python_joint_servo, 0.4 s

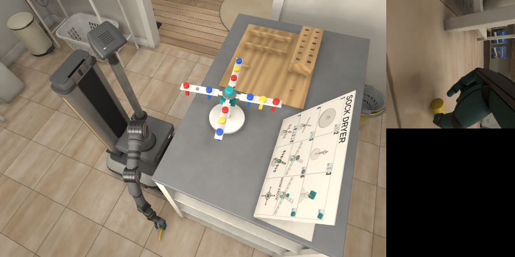R joints 71 95 1 70 -61 -40 -33, 316 -411 33, 15 -55 -82, 96 27 0, 22, tips 12 15 104, 13 63 106, 6 36 62. Torso joints 21. Base. Camera 707 -454 1717, -26 43 -87, 91 40 -7
arm.servo_j([1.233, 1.657, 0.022, 1.229, -1.057, -0.690, -0.583])
arm.gripper.move(0.022)
arm.move_thumb(0.012, 0.015, 0.104)
arm.move_index(0.013, 0.063, 0.106)
arm.move_middle(0.006, 0.036, 0.062)
torso.move(0.021)
base.move(0.000, 0.000, 0.000)

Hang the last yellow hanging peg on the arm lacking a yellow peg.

arm.servo_j([1.223, 1.758, 0.009, 1.062, -1.119, -0.668, -0.486])
arm.gripper.move(0.010)
arm.move_thumb(0.013, 0.023, 0.104)
arm.move_index(0.013, 0.054, 0.106)
